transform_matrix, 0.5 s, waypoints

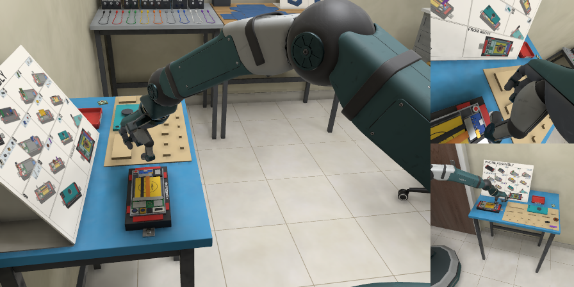R 535 562 54, 0 0 -100, 66 75 0, 29, tips 16 17 107, 16 78 108, 6 44 74. Base. Camera -176 326 542, 85 6 -53, 9 -100 3
matrix: -0.749 0.663 -0.004 0.535 0.663 0.749 -0.003 0.562 0.001 -0.005 -1.000 0.054; gripper: 0.029; thumb: 0.016 0.017 0.107; index: 0.016 0.078 0.108; middle: 0.006 0.044 0.074
base: 0.000 0.000 0.000

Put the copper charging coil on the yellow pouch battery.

matrix: -0.748 0.664 -0.003 0.535 0.664 0.748 -0.004 0.562 0.000 -0.005 -1.000 0.055; thumb: 0.016 0.016 0.106; index: 0.017 0.078 0.107; middle: 0.006 0.044 0.075
base: 0.156 0.002 0.030
